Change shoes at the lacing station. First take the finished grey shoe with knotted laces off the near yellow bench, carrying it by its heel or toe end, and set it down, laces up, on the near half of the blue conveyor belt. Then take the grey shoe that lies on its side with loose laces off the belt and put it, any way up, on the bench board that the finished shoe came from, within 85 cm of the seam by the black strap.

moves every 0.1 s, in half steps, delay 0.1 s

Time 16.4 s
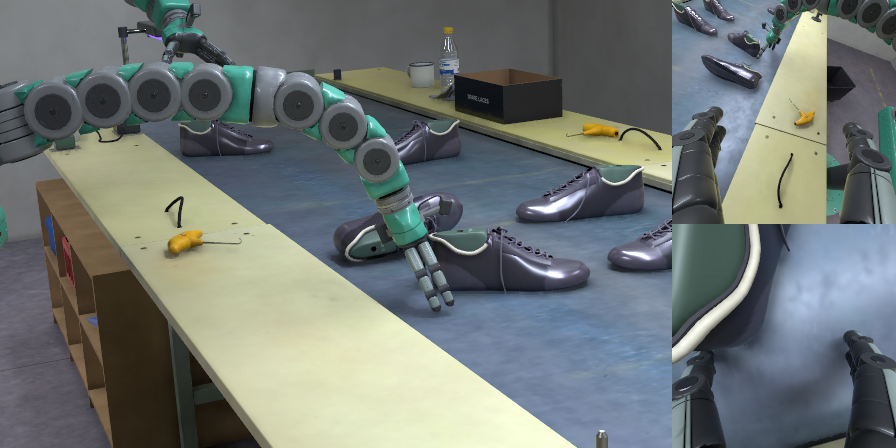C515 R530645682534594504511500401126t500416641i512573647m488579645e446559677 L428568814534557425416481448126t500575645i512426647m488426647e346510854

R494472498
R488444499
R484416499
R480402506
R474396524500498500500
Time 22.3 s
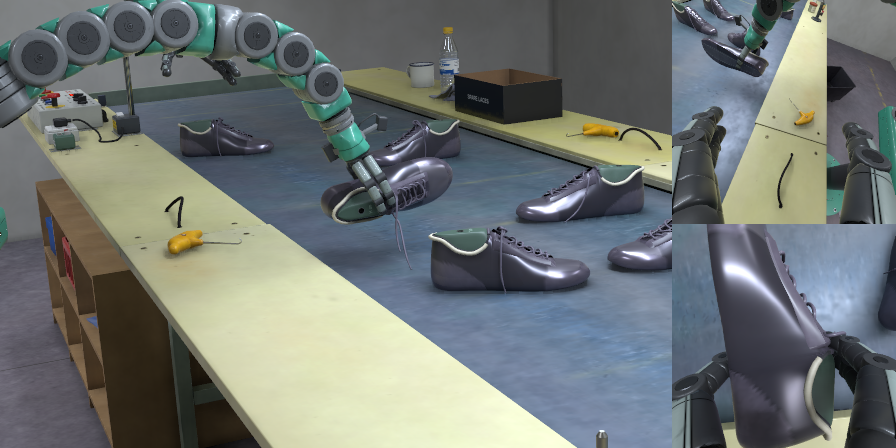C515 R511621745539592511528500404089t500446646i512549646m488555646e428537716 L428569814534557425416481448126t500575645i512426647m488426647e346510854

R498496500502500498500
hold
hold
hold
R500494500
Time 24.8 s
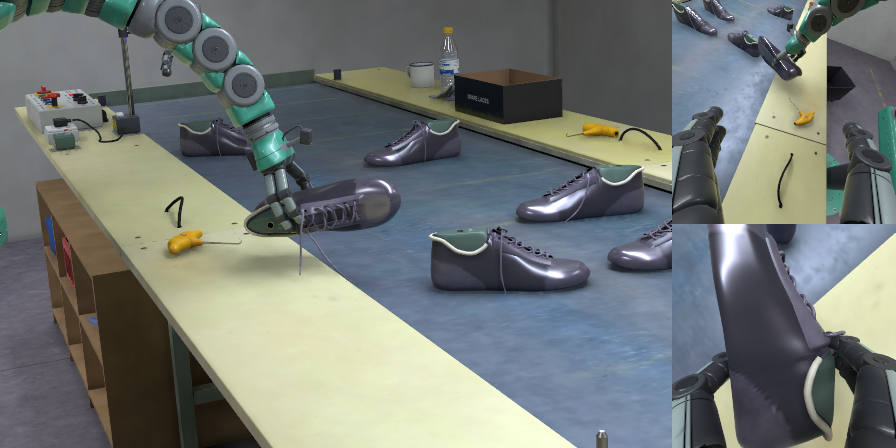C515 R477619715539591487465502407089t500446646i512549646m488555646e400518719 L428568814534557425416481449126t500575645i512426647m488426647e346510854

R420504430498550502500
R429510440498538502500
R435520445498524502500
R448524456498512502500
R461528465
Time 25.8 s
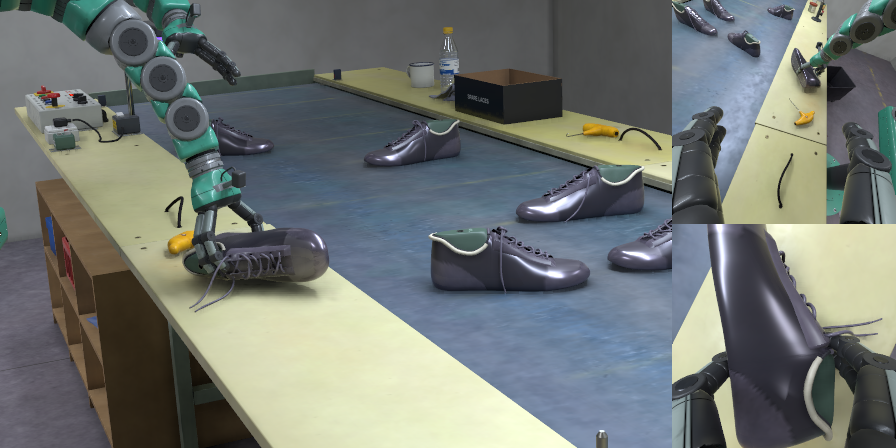C515 R452631692531592474435501424089t500446646i512549646m488555646e389520720 L428568814534557425416481448126t500575645i512426647m488426647e346510854

hold
hold
hold
R500502500498500500500t500520500i500485500m500483501
Rt500501500i500500501m500500501
Rt500499500i500501500m500501500
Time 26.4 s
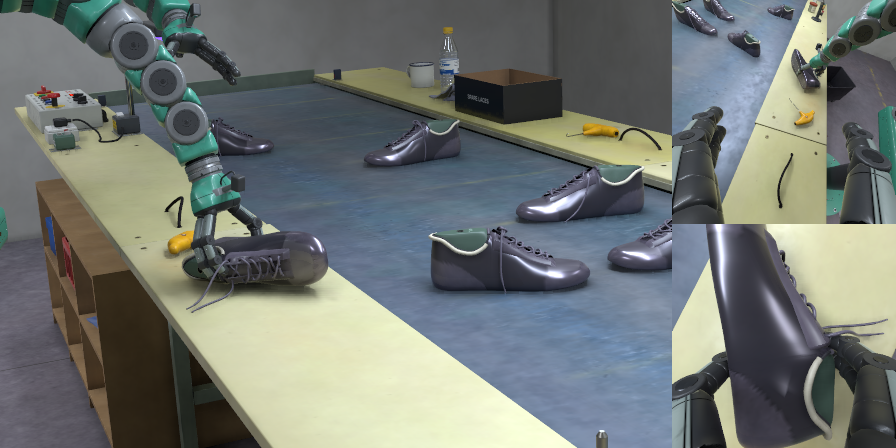C515 R452632692531592474435500424089t500446646i512549646m488555646e389521721 L428568814534557425416481448126t500575645i512426647m488426647e346510854

Rt500499500i500501500m500501500
Rt500498500i500501500m500501500
Rt500498500i500501500m500502500
Rt500492500i500509500m500508500
R500498500t500488500i500517499m500513500
R496482502t500487500i500518499m500511500
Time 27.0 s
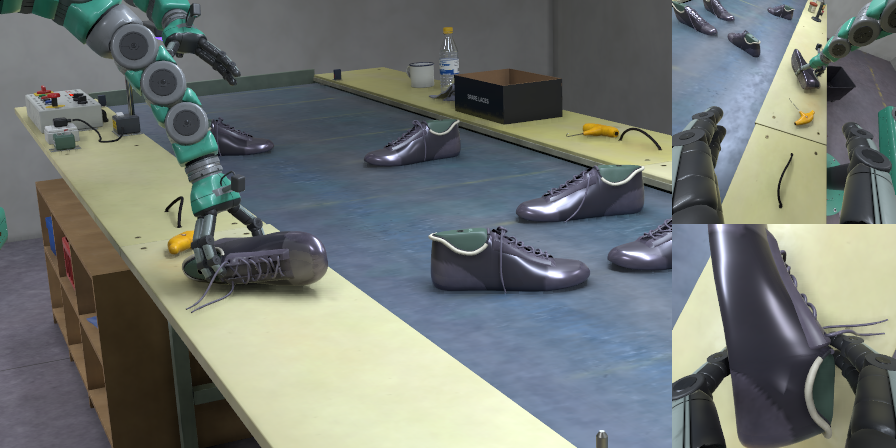C515 R451632692531591474435500424103t500439646i512556647m488562647e389521721 L428568814534557425416481448126t500575645i512426647m488426647e346510854

R493462507t500490500i500515499m500509500
R487438511t500495501
R485422513t500496500i500503500
R479418518i500500501
R478420520
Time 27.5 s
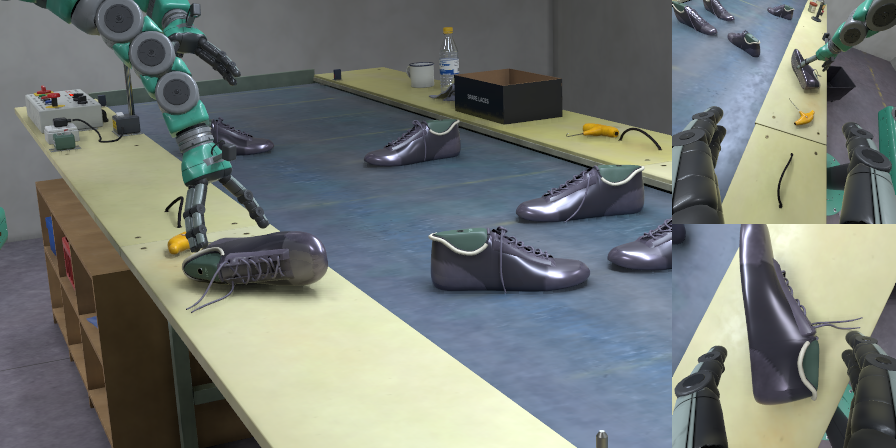C515 R448617695531591474435500424126t500426646i512575646m488574646e381513722 L428568814534557425416481448126t500575645i512426647m488426647e346510854

R478430520
R477444518
R481458514
R487470509
R495484506
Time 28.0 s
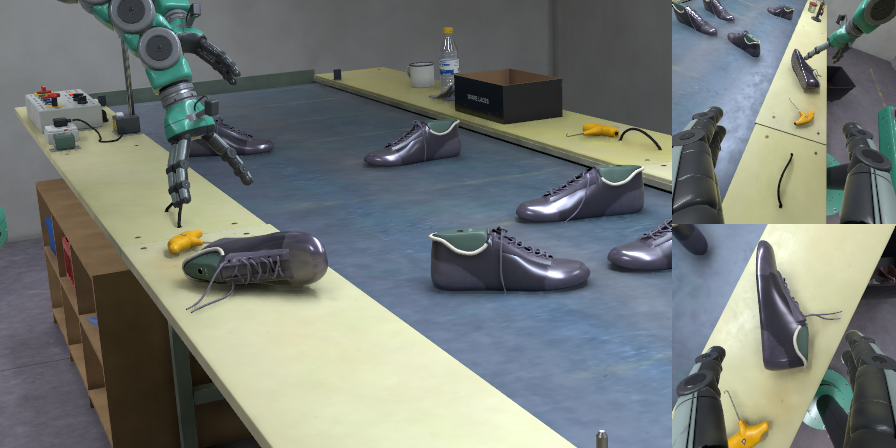C515 R443601700531591474435500424126t500425645i512574647m488574647e369503723 L428569814534557425416481448126t500575645i512426647m488426647e346510854

hold
hold
hold
hold
hold
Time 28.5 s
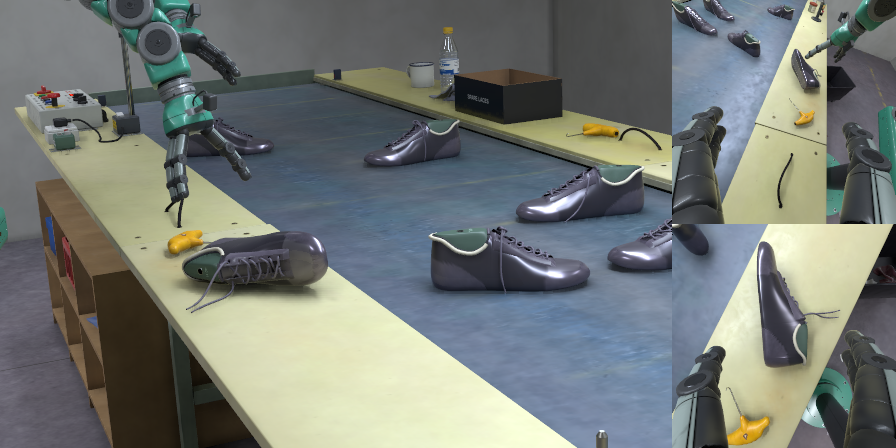C515 R442600700531591473435500424126t500425645i512574647m488574647e367502724 L428569814534557425416481448126t500575645i512426647m488426647e346510854

hold
hold
hold
hold
hold
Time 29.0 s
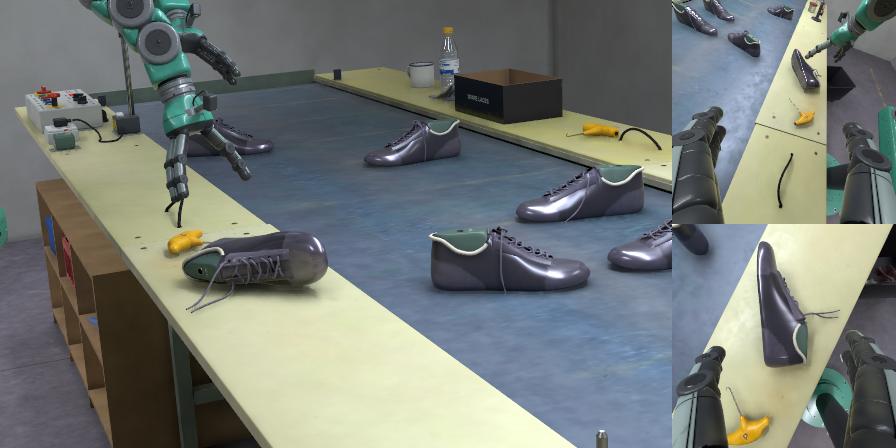C515 R442600700531591473435500424126t500425645i512574647m488574647e367502724 L428568814534557425416481448126t500575645i512426647m488426647e346510854

done
